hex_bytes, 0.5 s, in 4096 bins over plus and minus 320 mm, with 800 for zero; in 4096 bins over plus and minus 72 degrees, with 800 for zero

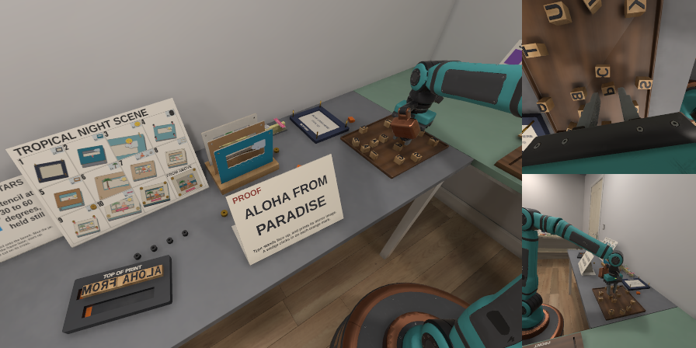R 466 578 688, -1 100 -1, 61 0 -79, 33. Base. Camera 632, -4 73 68, 100 6 0

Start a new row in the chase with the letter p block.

7FC8068088008087FAB32800800800
